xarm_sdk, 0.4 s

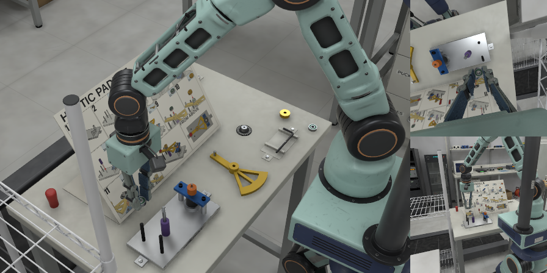R 408 245 139, 1 1 -100, 9 100 1, 21. Base. Camera -88 796 1008, 38 -62 -69, -86 -52 0
arm.set_servo_cartesian([408.5, 245.1, 138.6, 179.5, 0.6, 175.0])
arm.set_gripper_position(131)
base.move(0.0, 0.0, 0.0)

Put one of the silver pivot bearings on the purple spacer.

arm.set_servo_cartesian([365.4, 224.2, 132.8, 179.8, 0.1, 175.0])
arm.set_gripper_position(1)
base.move(-0.1, 0.0, 0.0)
